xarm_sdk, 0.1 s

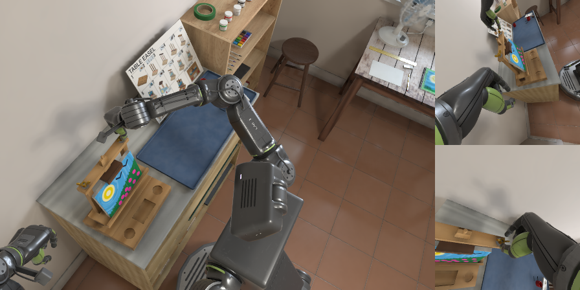R 548 -53 368, 0 -2 -100, 97 -25 0, 9, tips 15 30 125, 15 64 125, 7 43 72, -10 41 62, -21 39 58. L 463 334 374, -3 0 -100, -37 93 1, 9, tips 15 -29 124, 15 -64 126, 6 -44 74, -10 -40 66, -21 -39 59. Base. Camera 49 358 1276, 19 -51 -84, -87 -49 10
right.set_servo_cartesian([547.9, -52.8, 367.5, 179.8, 1.3, 75.4])
right.set_gripper_position(76)
right.move_thumb(14.7, 29.7, 124.6)
right.move_index(15.1, 63.7, 125.4)
right.move_middle(6.6, 42.8, 72.2)
right.move_ring(-10.0, 40.9, 61.9)
right.move_little(-21.3, 38.8, 57.7)
left.set_servo_cartesian([462.6, 334.3, 374.1, 179.3, -1.8, -158.5])
left.set_gripper_position(84)
left.move_thumb(15.1, -29.5, 124.1)
left.move_index(15.2, -64.1, 125.8)
left.move_middle(6.4, -43.7, 74.0)
left.move_ring(-9.8, -40.0, 65.9)
left.move_little(-21.3, -38.8, 59.3)
base.move(0.0, 0.0, 0.0)

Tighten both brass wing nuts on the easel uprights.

right.set_servo_cartesian([547.4, -52.0, 373.5, 179.8, 1.3, 75.3])
right.set_gripper_position(75)
right.move_thumb(14.9, 29.7, 124.7)
right.move_index(14.8, 63.1, 125.3)
right.move_middle(6.6, 43.4, 74.3)
right.move_ring(-10.0, 40.9, 64.0)
right.move_little(-20.8, 39.1, 58.2)
left.set_servo_cartesian([462.7, 334.7, 373.9, 179.3, -1.8, -158.5])
left.set_gripper_position(82)
left.move_thumb(15.2, -29.3, 124.1)
left.move_index(15.0, -63.9, 125.7)
left.move_middle(6.4, -43.8, 74.0)
left.move_ring(-9.8, -39.9, 65.8)
left.move_little(-21.0, -38.8, 59.4)
base.move(0.0, -0.1, 0.0)
